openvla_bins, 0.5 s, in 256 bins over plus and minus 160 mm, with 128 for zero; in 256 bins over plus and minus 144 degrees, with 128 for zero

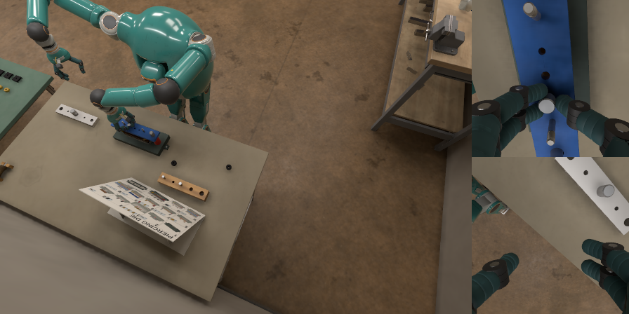R -799 -413 1201, 2 40 92, -91 39 -15, 63, tips 0 -41 145, 12 39 146, -12 39 147. L -523 -154 1184, 7 34 94, -53 81 -26, 9, tips 0 13 145, 12 -11 147, -12 -14 147. Base. Camera 1983, -2 -40 -92

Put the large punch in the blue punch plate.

128 128 128 128 128 128 128 128 128 128 128 128 128 128 128 128 128 127 127 128 128 128 34 128 131 128 128 126 128 128 126 128 128 128 128
